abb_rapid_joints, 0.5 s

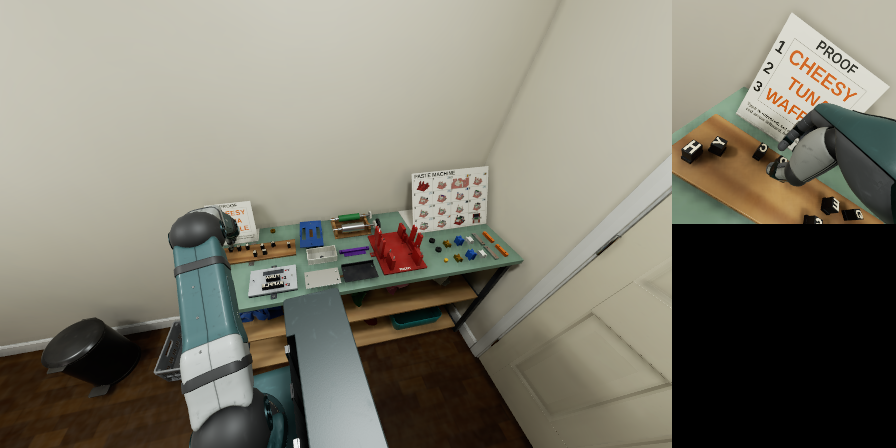R joints 82 56 76 9 17, 184 -702 64, 18 -2 -98, -9 -100 0, 11, tips 15 28 124, 15 66 125, 6 44 74. Torso joints 637. Base. Head -105 41. Camera -82 92 797, -20 -73 -66, -97 26 0
MoveAbsJ [81.9,56.4,76.1,9.3,16.7], vmax, fine, tool0;
g_MoveTo 11.4;
Set_thumb [14.8,28.1,124.3];
Set_index [15.2,65.5,125.1];
Set_middle [6.2,43.5,74.3];
Set_torso [637.5];
Set_base [0.0,0.0,0.0];
Set_head [-105.1,41.3];

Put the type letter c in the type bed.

MoveAbsJ [80.5,60.6,70.5,10.7,17.0], vmax, fine, tool0;
g_MoveTo 11.5;
Set_thumb [14.8,28.8,124.3];
Set_index [14.7,65.3,125.1];
Set_middle [5.7,43.6,73.6];
